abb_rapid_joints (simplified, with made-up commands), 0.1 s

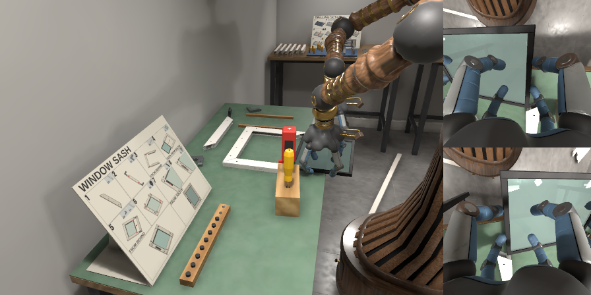R joints 16 63 -113 113 56 -67 49, 381 155 29, -7 23 -97, 57 81 15, 84, tips 0 -52 179, 52 0 179, 0 52 179, -52 0 178. L joints 92 85 -138 130 62 -48 9, 341 369 29, 2 -25 -97, -80 58 -17, 80, tips 0 55 179, 46 0 177, 0 -45 177, -53 4 179. Torso joints 467. Base. Camera 84 1424 653, 48 -74 -46, -85 -52 -6
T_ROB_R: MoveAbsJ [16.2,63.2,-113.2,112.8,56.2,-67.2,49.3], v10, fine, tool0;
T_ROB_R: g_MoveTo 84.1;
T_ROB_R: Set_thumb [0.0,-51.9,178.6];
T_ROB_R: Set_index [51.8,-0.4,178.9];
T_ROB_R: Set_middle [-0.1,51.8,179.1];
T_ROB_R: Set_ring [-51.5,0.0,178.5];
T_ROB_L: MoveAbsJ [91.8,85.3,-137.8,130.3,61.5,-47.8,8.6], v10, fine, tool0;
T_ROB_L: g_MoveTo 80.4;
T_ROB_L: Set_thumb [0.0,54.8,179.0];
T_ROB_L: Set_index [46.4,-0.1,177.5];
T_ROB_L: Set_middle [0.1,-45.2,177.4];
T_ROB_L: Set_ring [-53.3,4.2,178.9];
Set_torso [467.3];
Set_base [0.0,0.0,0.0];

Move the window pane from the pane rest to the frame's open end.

T_ROB_R: MoveAbsJ [16.0,63.1,-113.1,112.7,56.3,-66.8,48.7], v30, fine, tool0;
T_ROB_R: g_MoveTo 82.7;
T_ROB_R: Set_thumb [0.0,-50.3,178.0];
T_ROB_R: Set_index [52.2,-0.1,178.6];
T_ROB_R: Set_middle [-0.1,51.5,179.0];
T_ROB_R: Set_ring [-39.4,7.1,174.6];
T_ROB_L: MoveAbsJ [91.4,85.1,-137.5,130.2,62.1,-47.6,8.4], v40, fine, tool0;
T_ROB_L: g_MoveTo 61.2;
T_ROB_L: Set_thumb [0.0,46.0,177.1];
T_ROB_L: Set_index [42.4,-0.1,176.5];
T_ROB_L: Set_middle [0.0,-41.2,176.4];
T_ROB_L: Set_ring [-42.6,-2.7,176.9];
Set_base [0.2,-0.1,0.0];
